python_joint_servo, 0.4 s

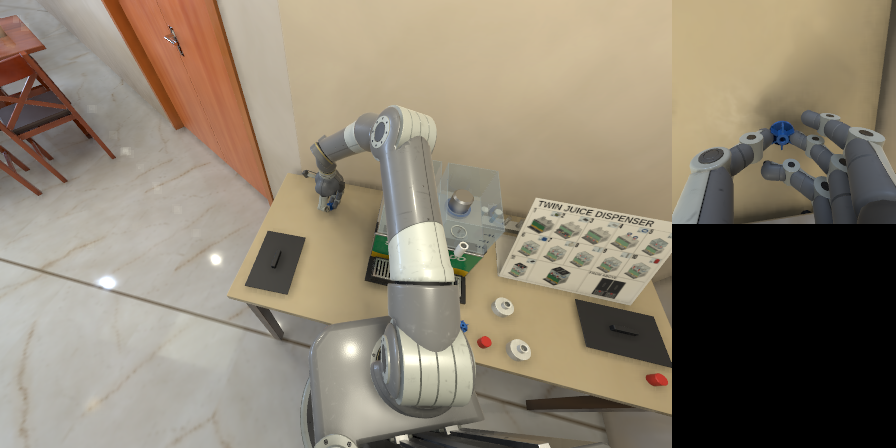R joints 9 65 26 77 -51 51 51, 714 68 46, 4 -3 -100, 83 -56 5, 21, tips 0 -27 175, 30 31 178, 0 18 179, -30 -16 152. Torso joints 822. Base. Camera 12 146 920, 56 -8 -82, -15 -99 0
arm.servo_j([0.164, 1.141, 0.450, 1.349, -0.897, 0.890, 0.886])
arm.gripper.move(0.021)
arm.move_thumb(0.000, -0.027, 0.175)
arm.move_index(0.030, 0.031, 0.178)
arm.move_middle(0.000, 0.018, 0.179)
arm.move_ring(-0.030, -0.016, 0.152)
torso.move(0.822)
base.move(0.000, 0.000, 0.000)

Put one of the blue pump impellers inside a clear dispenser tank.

arm.servo_j([0.220, 0.962, 0.507, 1.436, -0.871, 1.011, 0.843])
arm.gripper.move(0.007)
arm.move_thumb(0.000, -0.021, 0.174)
arm.move_middle(0.000, 0.012, 0.177)
